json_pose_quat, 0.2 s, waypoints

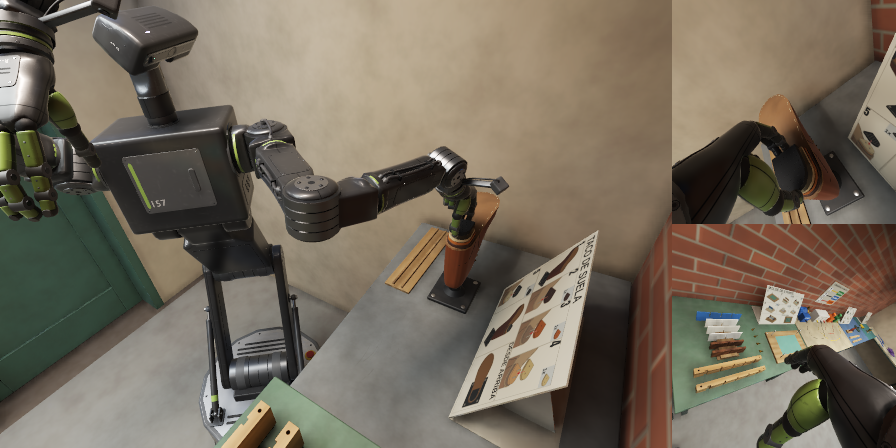R 426 35 607, 0 0 -100, 100 0 0, 96, tips 15 -12 123, 21 106 124, 4 106 125, -13 107 122, -28 104 102. L 151 653 250, 1 0 -100, 76 -65 1, 54, tips 15 -11 125, 24 -80 125, 6 -80 125, -10 -43 56, -22 -42 51. Base. Camera 831 333 781, -82 2 -58, 9 99 -10
{"right": {"position": [0.426, 0.035, 0.607], "rotation": [0.000, -0.707, -0.707, 0.002], "gripper": 0.096, "thumb": [0.015, -0.012, 0.123], "index": [0.021, 0.106, 0.124], "middle": [0.004, 0.106, 0.125], "ring": [-0.013, 0.107, 0.122], "little": [-0.028, 0.104, 0.102]}, "left": {"position": [0.151, 0.653, 0.250], "rotation": [0.004, 0.908, 0.420, 0.005], "gripper": 0.054, "thumb": [0.015, -0.011, 0.125], "index": [0.024, -0.080, 0.125], "middle": [0.006, -0.080, 0.125], "ring": [-0.010, -0.043, 0.056], "little": [-0.022, -0.042, 0.051]}, "base": [0.000, 0.000, 0.000]}

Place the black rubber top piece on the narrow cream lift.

{"right": {"position": [0.425, 0.035, 0.607]}, "left": {"position": [0.151, 0.653, 0.244], "rotation": [0.001, 0.906, 0.424, 0.001], "gripper": 0.039, "thumb": [0.015, -0.030, 0.122], "index": [0.023, -0.071, 0.124], "middle": [0.006, -0.071, 0.123], "little": [-0.021, -0.041, 0.051]}}
